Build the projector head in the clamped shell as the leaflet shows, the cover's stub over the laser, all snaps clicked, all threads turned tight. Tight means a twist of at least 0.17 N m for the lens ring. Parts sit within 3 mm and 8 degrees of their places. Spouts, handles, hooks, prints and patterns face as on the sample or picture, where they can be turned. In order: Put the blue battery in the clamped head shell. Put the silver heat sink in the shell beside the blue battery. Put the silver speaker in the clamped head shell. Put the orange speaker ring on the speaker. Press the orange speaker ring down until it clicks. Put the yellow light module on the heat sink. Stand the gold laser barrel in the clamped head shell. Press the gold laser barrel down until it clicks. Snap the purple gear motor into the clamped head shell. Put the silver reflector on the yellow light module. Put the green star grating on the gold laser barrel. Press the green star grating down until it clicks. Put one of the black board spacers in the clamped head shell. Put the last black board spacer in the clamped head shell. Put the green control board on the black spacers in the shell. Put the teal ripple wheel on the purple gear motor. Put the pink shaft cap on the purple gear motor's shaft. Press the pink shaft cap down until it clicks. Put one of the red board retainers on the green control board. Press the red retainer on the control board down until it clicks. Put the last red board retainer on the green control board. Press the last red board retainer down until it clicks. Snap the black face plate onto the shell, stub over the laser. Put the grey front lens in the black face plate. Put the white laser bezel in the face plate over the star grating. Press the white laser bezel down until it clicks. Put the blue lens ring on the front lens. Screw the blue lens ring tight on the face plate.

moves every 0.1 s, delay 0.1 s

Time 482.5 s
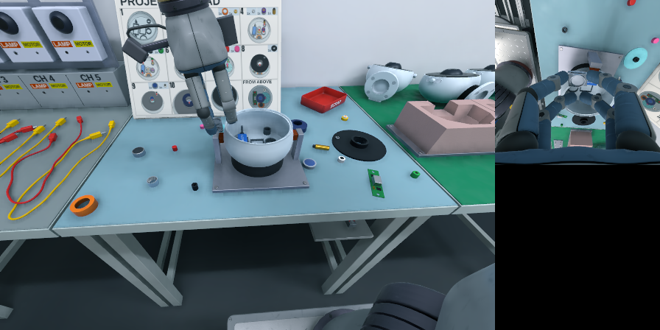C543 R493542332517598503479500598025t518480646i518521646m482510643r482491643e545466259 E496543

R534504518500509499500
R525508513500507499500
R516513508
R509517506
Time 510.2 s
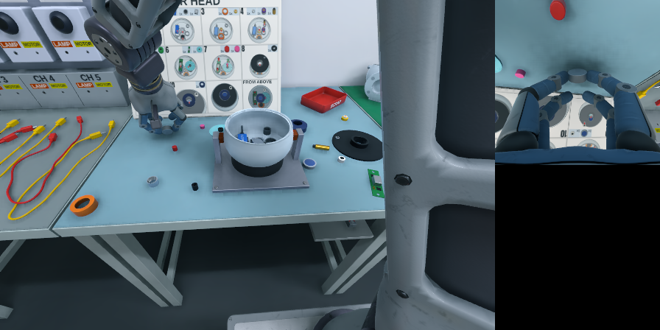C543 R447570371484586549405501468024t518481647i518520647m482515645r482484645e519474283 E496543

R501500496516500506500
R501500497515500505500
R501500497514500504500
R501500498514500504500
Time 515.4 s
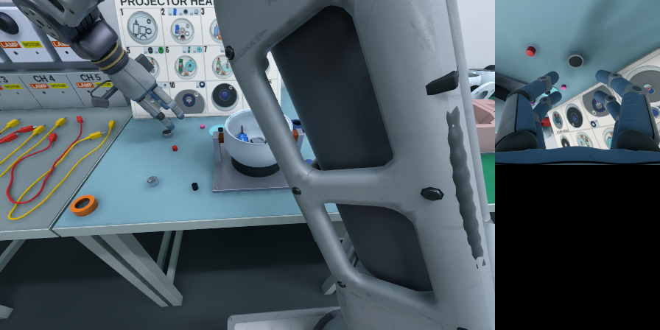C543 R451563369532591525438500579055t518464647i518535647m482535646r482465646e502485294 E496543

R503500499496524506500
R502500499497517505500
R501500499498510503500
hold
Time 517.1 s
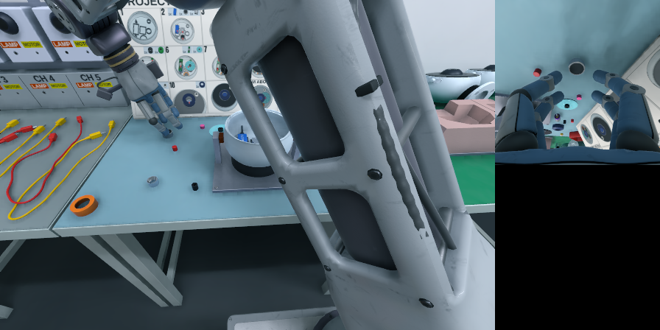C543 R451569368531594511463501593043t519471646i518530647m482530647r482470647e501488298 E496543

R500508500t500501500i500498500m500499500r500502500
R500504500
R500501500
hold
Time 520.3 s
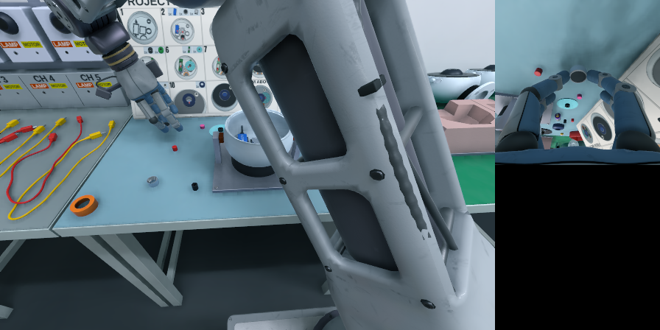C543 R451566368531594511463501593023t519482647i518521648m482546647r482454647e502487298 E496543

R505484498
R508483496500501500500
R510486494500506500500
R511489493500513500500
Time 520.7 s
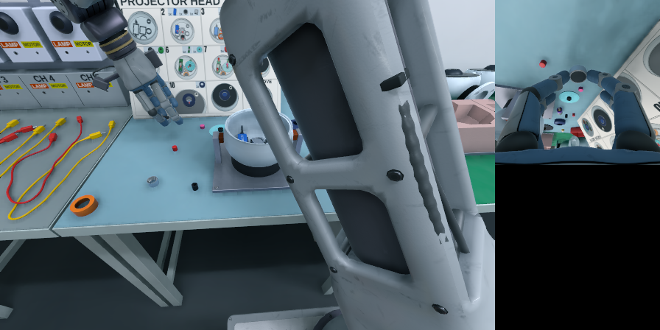C543 R454559367531595511464501593023t519482647i518521648m482546647r482454647e505485296 E496543

R517488490500520500500
R524483485500525500500
R532478481500530500500
R537476478499533500500
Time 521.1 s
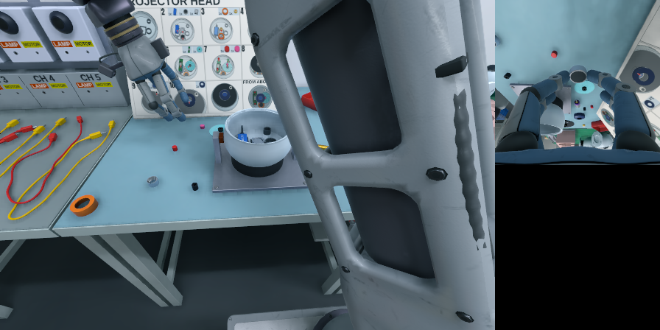C543 R463553361532595501496500600023t519482647i518521648m482546647r482454647e511481293 E496543

R540477476499535500500
R541480475500537500500
R541484475500537500500
R542488475500536500500
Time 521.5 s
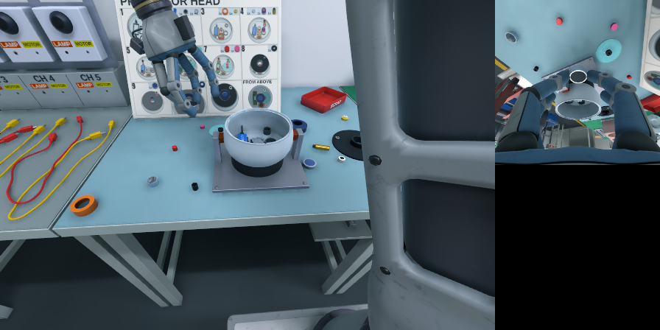C543 R478544352529595487542500591023t519482647i518521648m482546647r482454647e521475288 E496543

R543493475500535500500
R542497475500534500500
R537500477500532500500
R531502481500529499500
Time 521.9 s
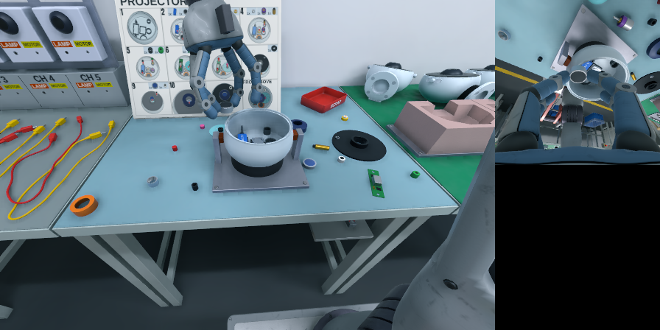C543 R498541339516595473586500552023t519482647i518521648m482546647r482454647e538468273 E496543

R522503486500523499500
R515504490500516500500
R512508491500508500500
R512512491
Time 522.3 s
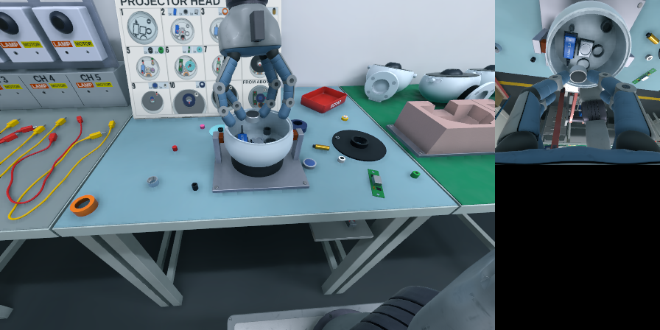C543 R507542333507595470597500523023t519482647i518521648m482546647r482454647e543466267 E496543

R508517491
R504520492500500500500
R501521493
R501518494
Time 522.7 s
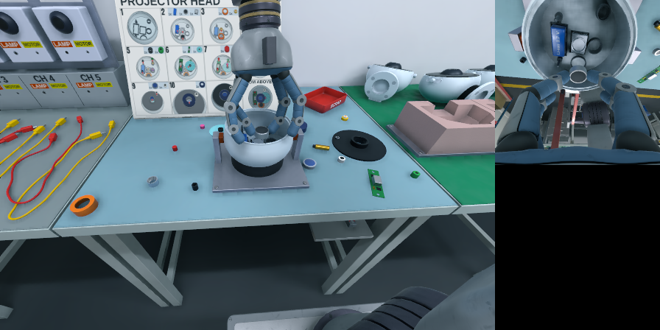C543 R510550329507595469598500522023t519482647i518521648m482546647r482454647e545466265 E496543

R501511497
R500505499
hold
hold
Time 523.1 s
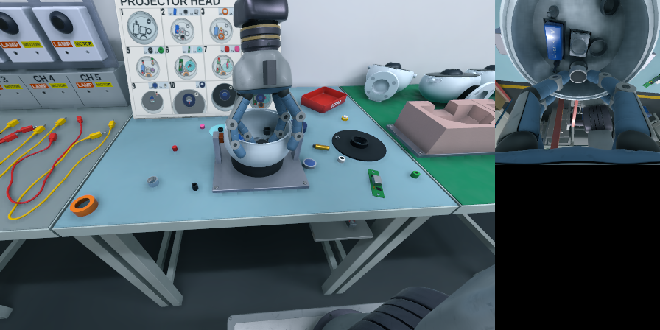C543 R510554328507595469598500522023t519482647i518521648m482546647r482454647e545466265 E496543

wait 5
R500501499
R501502498
R501503498
R501504499
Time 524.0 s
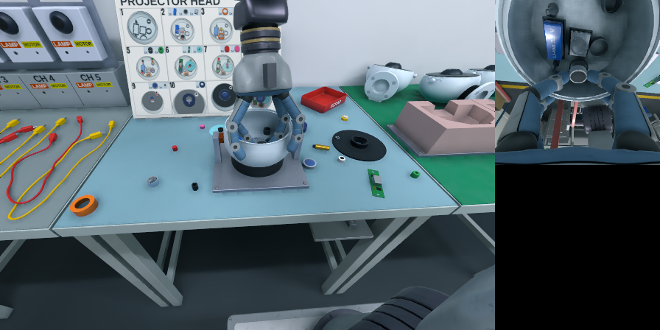C543 R510555327507595469597500522023t519482647i518521648m482546647r482454647e545466264 E496543

R500505499
R500505500
R500504500
hold
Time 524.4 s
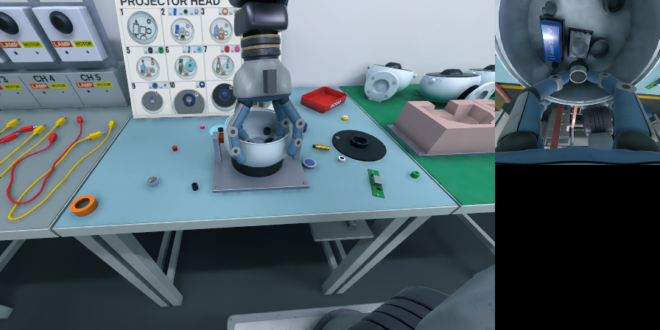C543 R510557327507595469597500522023t519482647i518521648m482546647r482454647e544466265 E496543

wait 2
Rt500492499i500503500
Rt500493499i500504500
Rt500494498i500506500
Rt500491499i500503500
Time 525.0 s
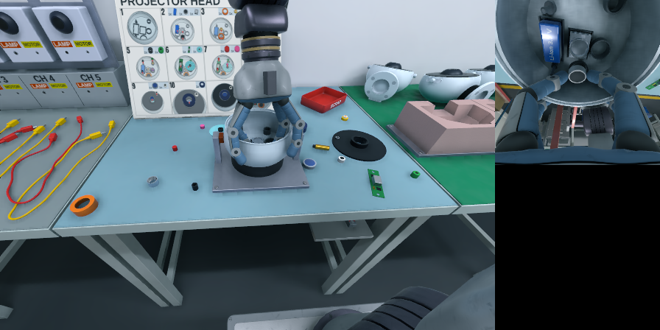C543 R511557327507595469597500522030t519478646i518524648m482546647r482454647e545466265 E496543

Rt500490501i500499500
Rt500490503
Rt501496503
Rt501501503
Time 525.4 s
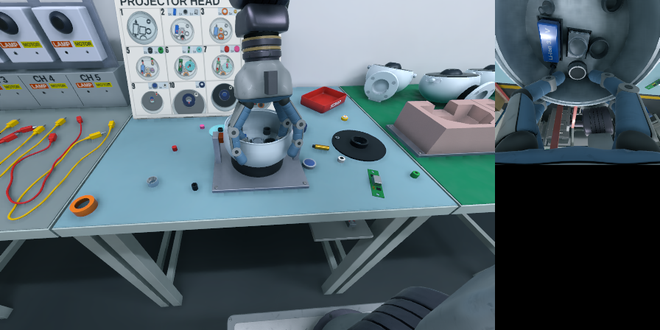C543 R511557327507595469598500522035t518474645i518525648m482546647r482454647e545466264 E496543

Rt501504502i500499500
Rt501505502
Rt500505501
Rt500503499
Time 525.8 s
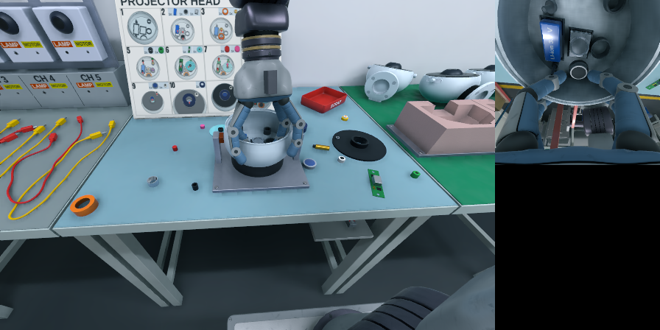C543 R510557327507595470597500522030t519477648i518523648m482546647r482454647e545466264 E496543

Rt499498498
R500496501t499495498
R499490502
R499483504t500498500
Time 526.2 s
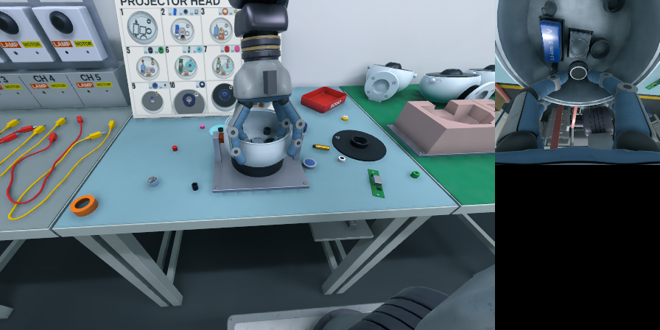C543 R510556327507595469597500522031t518477647i518523647m482546647r482454647e545466264 E496543

R499478507t500501500i500501499
R499478508
R498482506
R499489503i500501500
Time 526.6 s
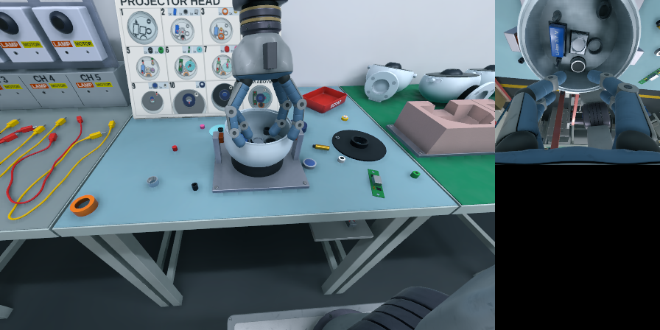C543 R510547330507595470597500522031t518476647i518524647m482546647r482454647e544466265 E496543

R500495501
hold
hold
hold
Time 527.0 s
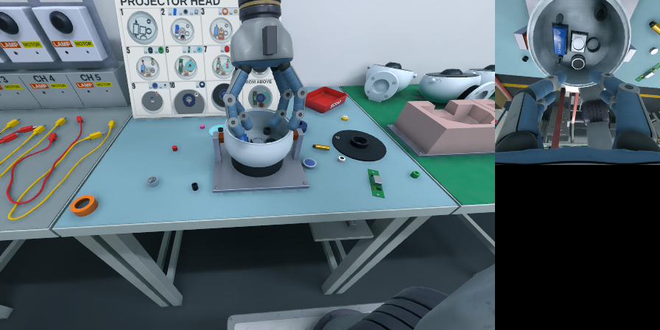C543 R510545331507595469597500522031t518477647i518524647m482546647r482454647e544466265 E496543

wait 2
R495497499t500489500i500510500m500488500r500511500
R490494497t500486500i500514500m500492500r500508500
R481491494499500500500t500485500i500515500m500496500r500504500
R471489491
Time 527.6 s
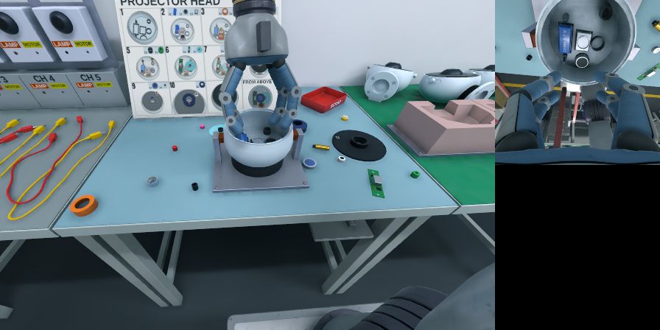C543 R505543329507595469597500522056t518464647i518536647m482538647r482461647e544466265 E496543

R462492488499499500500m500502500r500498500
R456496486499499500500
R454503485498499500500
R454510486498499500500
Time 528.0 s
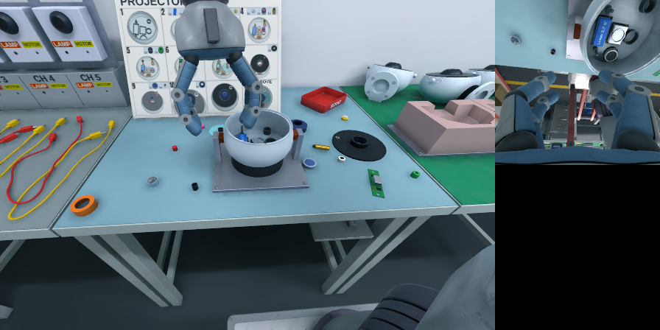C543 R489541324508594468597499524064t518460647i518540647m482540647r482460647e540467267 E496543

R455514486498500500500
R455515486498500500500
R455516486
R456516486499499500500
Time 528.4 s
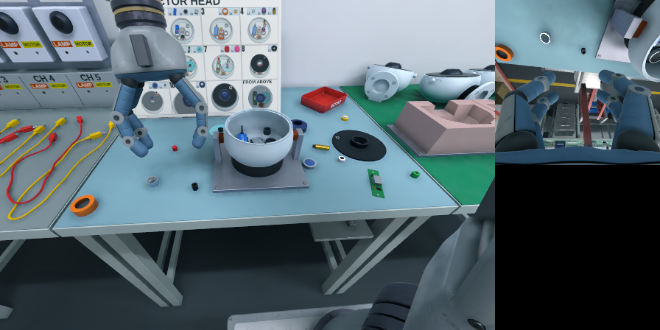C543 R469547318510593466597499524064t518460647i518540647m482540647r482460647e531469273 E496543

R456516486498499500500
R455516486
R456516486499500501500
R456515486499499501500
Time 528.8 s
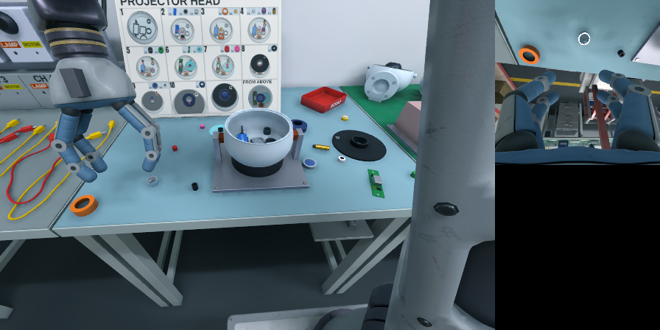C543 R450554311511593464597499526064t518460647i518540647m482540647r482460647e519473278 E496543

R458515487498499500500
R461514488
R469511490
R478508493499500501500
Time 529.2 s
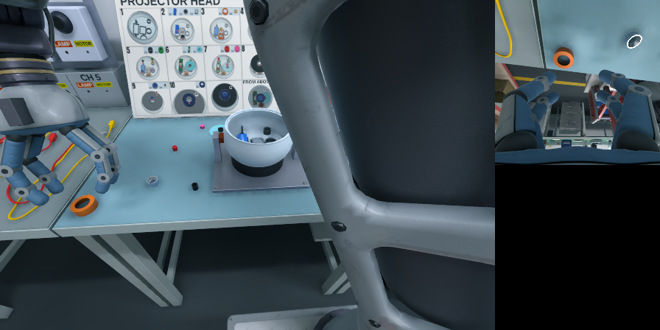C543 R432560306511592463596499527064t518460647i518540647m482540647r482460647e506479281 E496543

R488504496
R495501498
R499500500500500500500
hold
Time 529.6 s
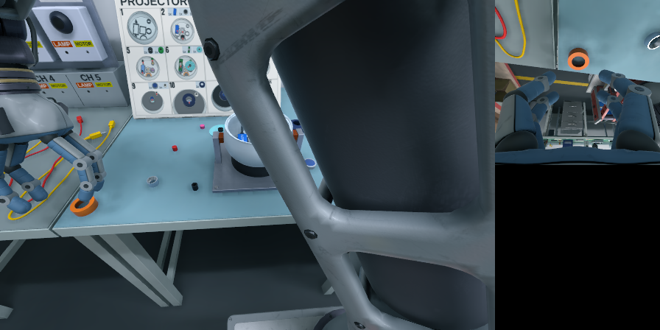C543 R428562304511592462596500527064t518460647i518540647m482540647r482460647e502481282 E496543

hold
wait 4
R500504500t500504500i500497500m500496500r500504500
R501508499t500505500i500495500m500495500r500505500
R501513499t500505500m500495500r500505500
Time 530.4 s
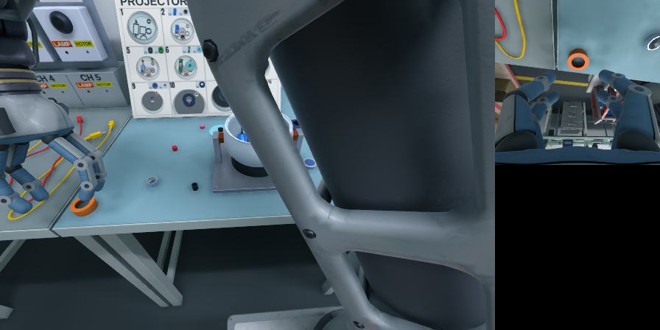C543 R428563304511592462596500527062t518462647i518539647m482539647r482461647e501481282 E496543

R501515500t500504500i500495500m500495500r500505500
R501516500t500503499i500495499m500495499r500505499
R500513500t500509498i500488498m500488498r500512498
R500509500t500501500i500498500m500499500r500501500
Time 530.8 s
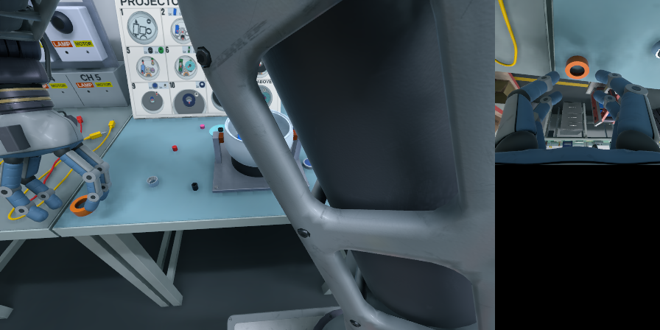C543 R428568304511592462596500527052t518466647i518534647m482534646r482466646e500482282 E496543

Ri500502501m500502501r500498501
R500501500i500505501
hold
hold
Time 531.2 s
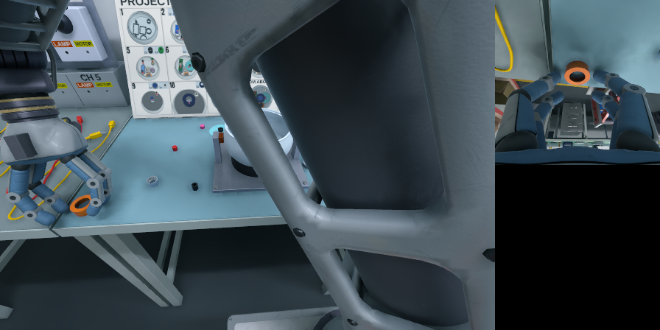C543 R428571304511592462596500527050t518467647i518533647m482533647r482467647e500482283 E496543

hold
Rt500510500i500494500m500509500r500491500
hold
Ri500494500m500509500r500491500
Ri500494500m500508500r500492500
Rt500502500i500494500
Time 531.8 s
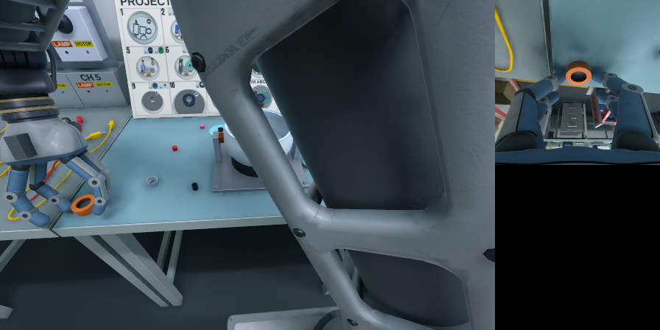C543 R428571304511592462596500527036t518476647i518528647m482541647r482459647e500482283 E496543

Rt500503500i500493500
Rt501504499i500492499
Rt501506499i500491498
Rt501507498i500491498
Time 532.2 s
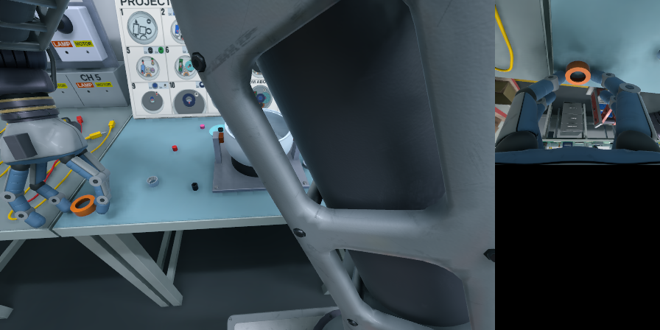C543 R428571304511592462596500527035t518476647i518526648m482546647r482454647e500482283 E496543

Rt500508497
hold
hold
R500494500
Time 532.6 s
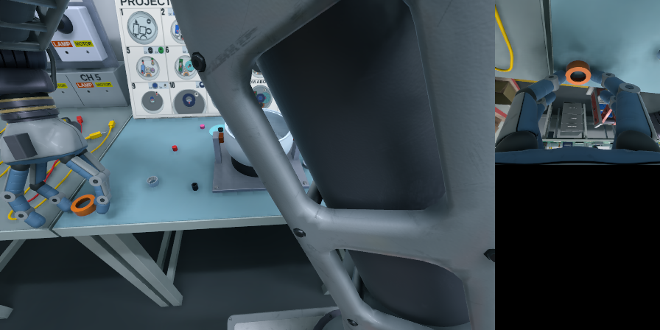C543 R428571304511592462596500527034t519477647i518526648m482546647r482454647e500482283 E496543

R501487501
R508481503
R518477506
R529474510
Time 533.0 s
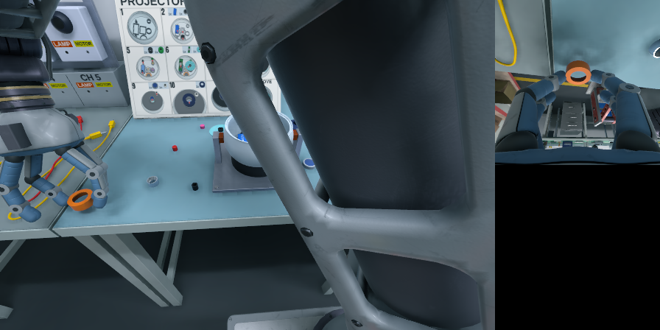C543 R431565305511592462596500527034t519477646i518527648m482546647r482454647e504480282 E496543

R538474514500501500500
R543473515
R544473515499501499500
R544473516
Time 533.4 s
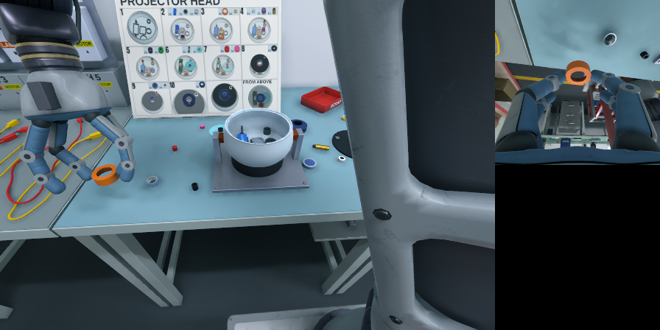C543 R445554310510592462597500526034t519477646i518527648m482546647r482454647e514475280 E496543

R545475516
R547479516
R548483517500501499500
R549488518
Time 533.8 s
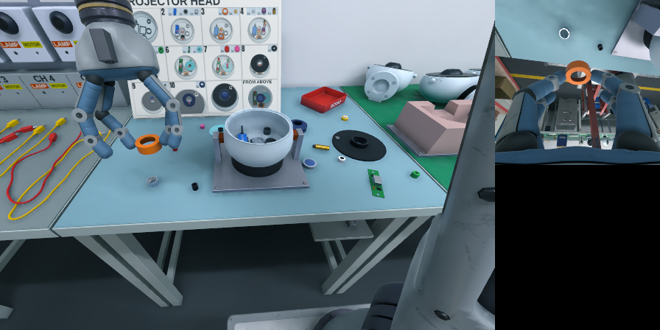C543 R465544317510592461597500525034t519477646i518527648m482546647r482454647e527470276 E496543

R550493518
R551497518
R551500518500501499500
R548502516
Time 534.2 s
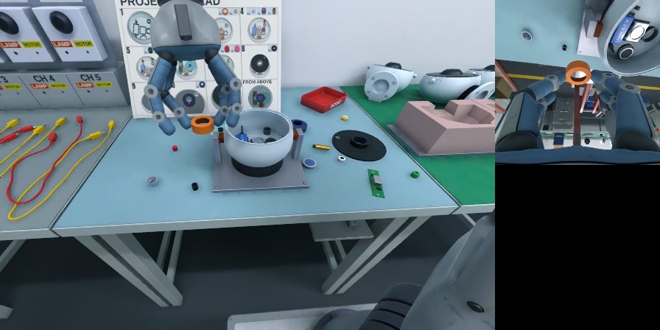C543 R490540326510591460597500523034t519477646i518527648m482546647r482454647e538468273 E496543

R544504514
R535507510500500500500
R525510505
R515515499500500499500
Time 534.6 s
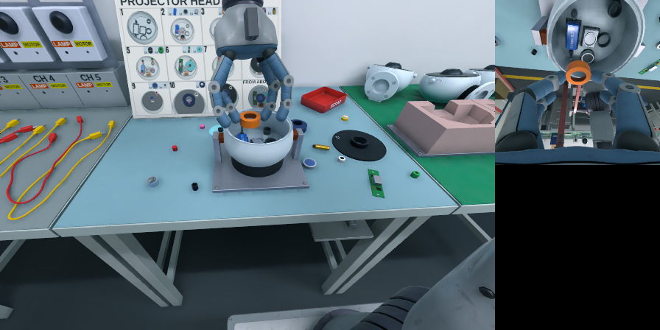C543 R506541331509591460597500522034t519477646i518527648m482546647r482454647e541467272 E496543

R507519495
R503521493
R502519493
R501512495
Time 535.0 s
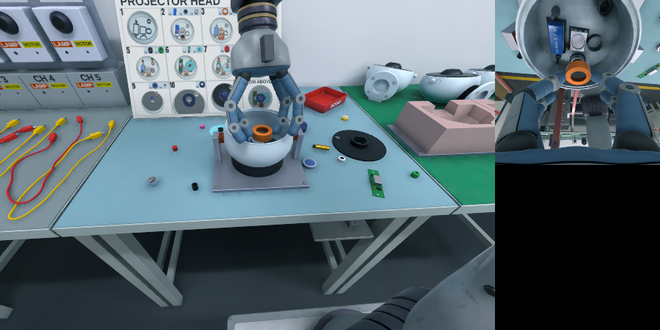C543 R510549330510591460597500522034t519477646i518527648m482546647r482454647e542467271 E496543

R500505498
hold
hold
hold
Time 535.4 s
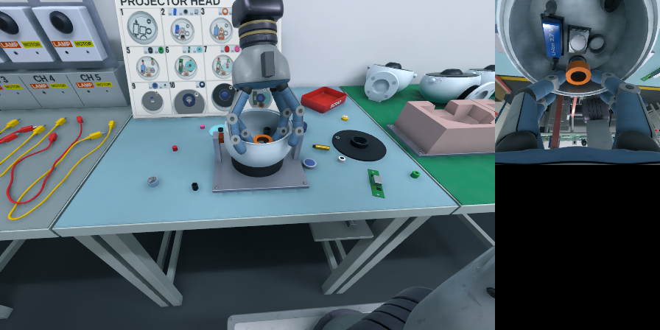C543 R510552328510591460597500522034t519477646i518527648m482546647r482454647e542467270 E496543

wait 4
R500501499499500500500
R500502498497500500500
R500503498497500499500
R500503498
R500504499
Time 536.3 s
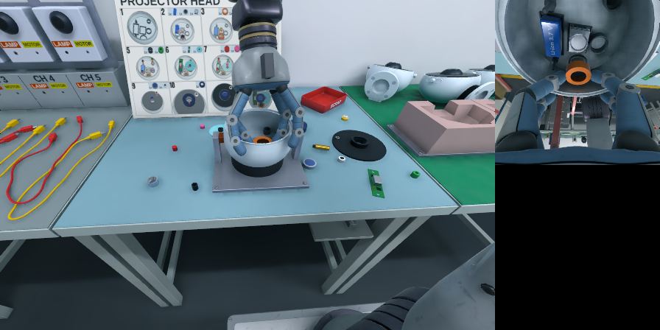C543 R510553328510590457597500522034t519477646i518527648m482546647r482454647e542467272 E496543

R500505500
R500505500
R500503500
hold
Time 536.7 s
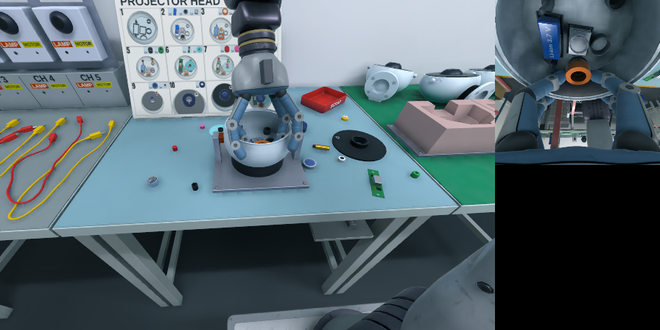C543 R510555327511590457597499522034t519477646i518527648m482546647r482454647e541467272 E496543

hold
Rt500496500i500502500
Rt500493500i500504500
Rt500491500i500505500
Rt500492500i500503500
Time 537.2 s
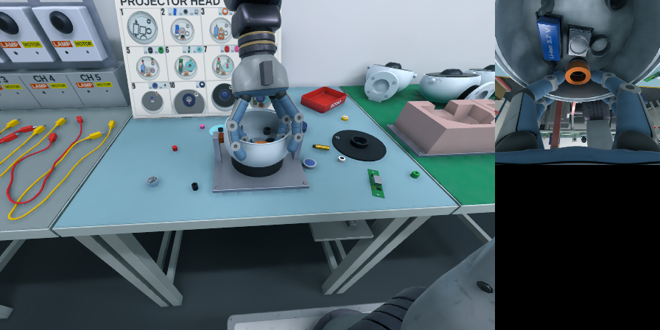C543 R510555327511590457597499522038t519474646i518528648m482546647r482454647e541467272 E496543

Rt500495500i500499500
Rt500501500
Rt500506500
Rt500510500
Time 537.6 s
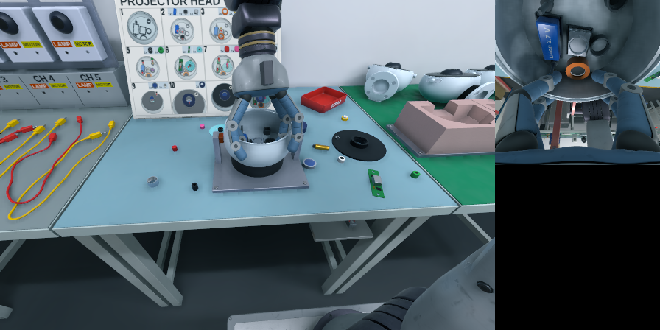C543 R511555327510590457597499522042t519471646i518529648m482546647r482454647e541467272 E496543

Rt500509500i500499500
Rt500508500
Rt500498501
Rt500494501i500501500
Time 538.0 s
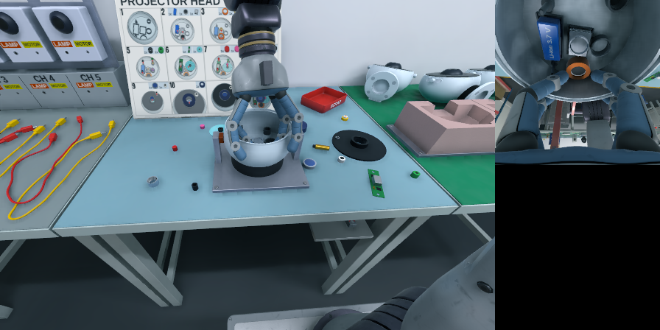C543 R510555327510590457597499522032t519480646i518528648m482546647r482454647e541467272 E496543

Rt500493500i500501499
R500499500
R500497500t499498500
R500494501
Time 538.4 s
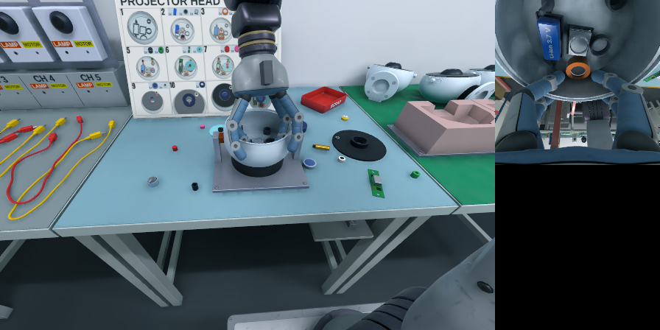C543 R510555327510590457597499522040t519473647i518529647m482546647r482454647e541467272 E496543

R500493502
R500494501
R500497500
hold
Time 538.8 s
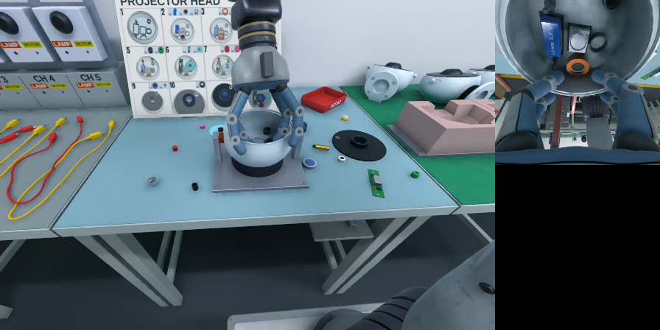C543 R510552328510590457597499522041t518473647i518529647m482546647r482454647e541467272 E496543

hold
Rt500508500i500494500
hold
Ri500494500
Ri500494500
